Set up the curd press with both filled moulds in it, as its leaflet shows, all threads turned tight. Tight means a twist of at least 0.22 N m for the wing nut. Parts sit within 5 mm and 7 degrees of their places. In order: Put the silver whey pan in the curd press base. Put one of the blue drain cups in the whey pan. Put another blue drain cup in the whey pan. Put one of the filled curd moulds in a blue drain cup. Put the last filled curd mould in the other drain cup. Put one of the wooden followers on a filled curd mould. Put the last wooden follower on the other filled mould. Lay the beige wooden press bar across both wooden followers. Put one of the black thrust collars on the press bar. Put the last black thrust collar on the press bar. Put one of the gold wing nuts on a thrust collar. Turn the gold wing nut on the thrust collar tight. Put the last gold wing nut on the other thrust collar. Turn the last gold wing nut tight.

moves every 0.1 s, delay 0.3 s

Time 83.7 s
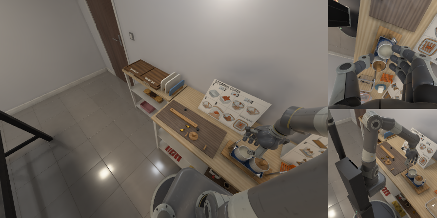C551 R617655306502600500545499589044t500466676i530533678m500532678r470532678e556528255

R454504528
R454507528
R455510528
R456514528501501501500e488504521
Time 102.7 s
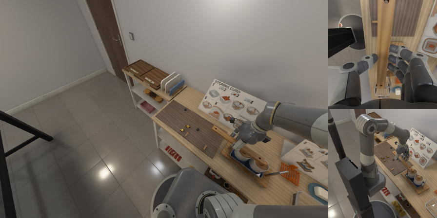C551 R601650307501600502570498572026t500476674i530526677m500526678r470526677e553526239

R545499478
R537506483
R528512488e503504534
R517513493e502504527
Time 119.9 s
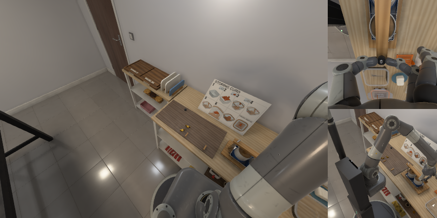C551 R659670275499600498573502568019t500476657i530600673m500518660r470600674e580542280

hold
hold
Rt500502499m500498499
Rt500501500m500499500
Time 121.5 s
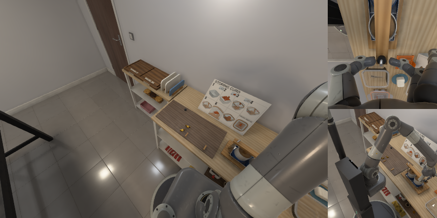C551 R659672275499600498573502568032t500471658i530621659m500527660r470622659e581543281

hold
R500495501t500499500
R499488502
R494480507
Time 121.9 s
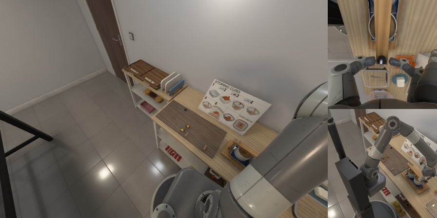C551 R659672275499600498573502568032t500471658i530625657m500527660r470624657e581543281

R486476516e477489495
R478477527500499500500e471488495
R470481536e470489494
R467486540500499500500e471490495
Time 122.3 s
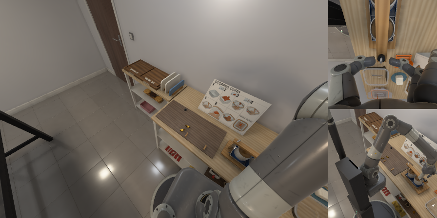C551 R657666277499600498573502568033t500471658i530625657m500527660r470624657e577541279

R466490541e474493496
R465494543e477495498
R464497542e479497500
R465498543501499501500e481499502
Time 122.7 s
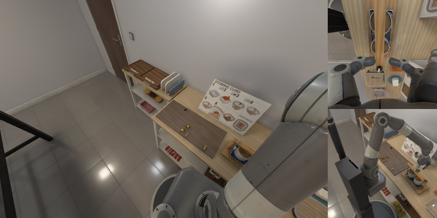C551 R644658293501600499572501569033t500471658i530625657m500527660r470624657e564536277

R465500543
R465502543501499500500
R465503542
R465504542
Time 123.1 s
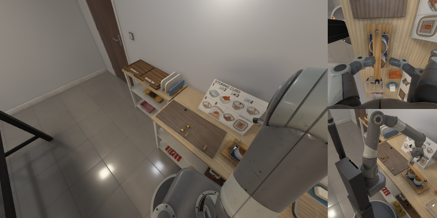C551 R629656312500600499572500570033t500471658i530625657m500527660r470624657e554534276

R465505543501499500500
R465506543e482509517
R465507542501499500500
R465508542
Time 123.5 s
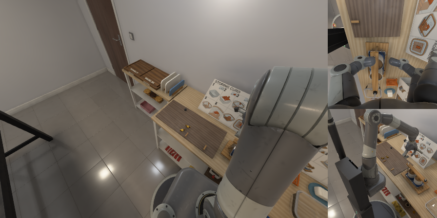C551 R613658331501600499571500570033t500471658i530625657m500527660r470624657e547536280

R466509542501499500500
R466510541
R465511541501499500500
R466512542e483519521
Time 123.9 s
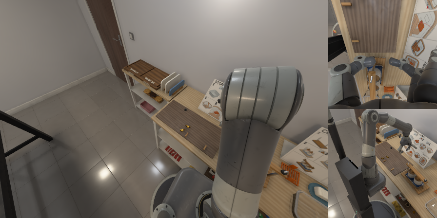C551 R598661350501600500570499571033t500471658i530625657m500527660r470624657e540540288

R467514541501499500500e483521522
R466516541501499500500e485522521
R466516541e486523521
R468518540502499500500e487525521
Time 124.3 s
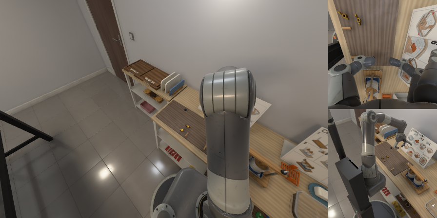C551 R583666369502600500569499572033t500471658i530625657m500527660r470624657e533548297

R469520539
R469523538
R469526537501499500500
R472530535
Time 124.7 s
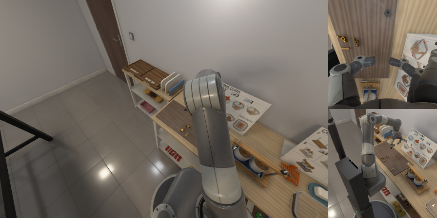C551 R568674387502600501569498573033t500471658i530625657m500527660r470624657e526559307

R475533531
R482533524502499500500
R489530516
R495524509
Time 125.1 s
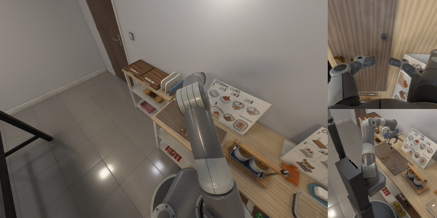C551 R555687403502600500568498574033t500471658i530625657m500527660r470624657e523574317

R498517504e497512504
R500510501
hold
R501500500
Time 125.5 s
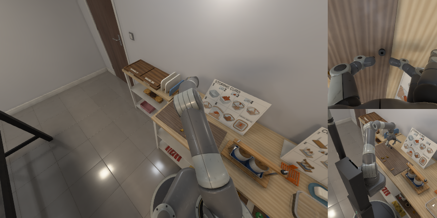C551 R550699409502600501567498574033t500471658i530625657m500527660r470624657e522586323

hold
hold
hold
hold
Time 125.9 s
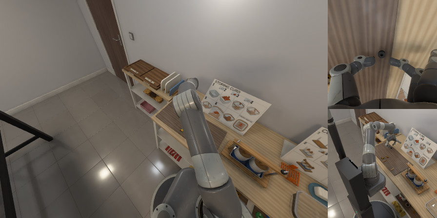C551 R550701410502600502567497574033t500471658i530625657m500527660r470624657e521588324

hold
R501506500
R501512501
R500516501
R500516501
R500513500
R500509500
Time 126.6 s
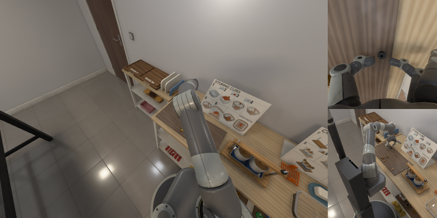C551 R550703410502600502567497574033t500471658i530625657m500527660r470624657e522590325

hold
Rm500501500
hold
hold
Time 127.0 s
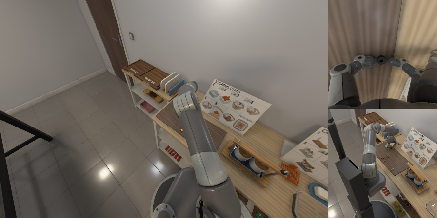C551 R550709410502600502567497574033t500471658i530625657m500527660r470624657e522593326

Rt500505501m500495500
hold
Rm500495500
Rt500503500m500495500
Rt500502500m500496500
Rt500503500
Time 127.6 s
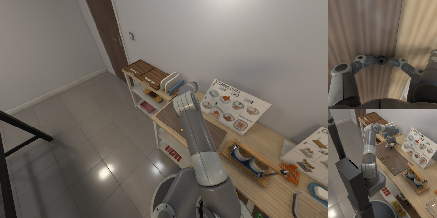C551 R550709410502600502567497574027t500473658i530624657m500524660r470624657e522593326

Rt500503500
Rt500499500m500498499
Rt500501499i500495504m500495497r500495504
Ri500493506m500494497r500493506
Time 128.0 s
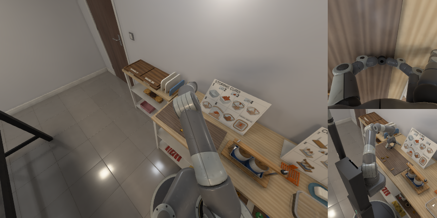C551 R550709410502600502567497574020t500476658i530624657m500520660r470624657e522593326

Rt500502499i500493506r500492506
Ri500492506m500496499r500492506
Ri500492506r500492506
Rt500503499i500492506m500496499r500492505
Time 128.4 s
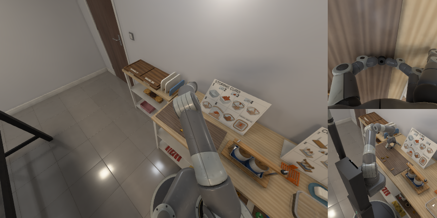C551 R550709410502600502567497574018t500476657i530620661m500518659r470619661e522593326

Ri500492505r500492505
R501497499r500492505
R501489499m500495498r500493504
R503479496i500496502r500494503
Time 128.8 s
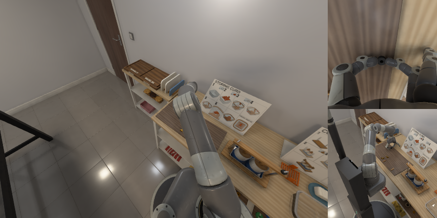C551 R550709410502600502567497574018t500477657i530610668m500518660r470609668e522593326

R506470491i500495503
R511465484
R517463477500499500500
R521463471e501463480
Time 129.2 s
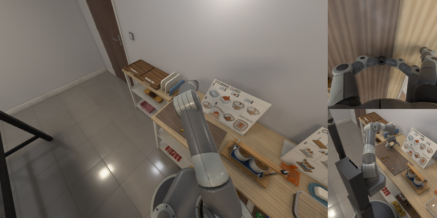C551 R551701408502600502567497574018t500477657i530603672m500518660r470600673e522586323

R524465467
R525468465
R526470464
R527472464498499500500
